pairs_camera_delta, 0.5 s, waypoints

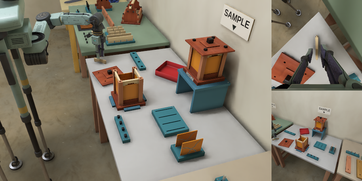R -244 -240 1674, -2 81 59, 39 -54 75, 25. Base. Camera 859, 2 -81 -59

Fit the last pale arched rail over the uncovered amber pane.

position x=+0 y=+27 z=+19 | base forward=+0 left=+0 turn_left=+0.0
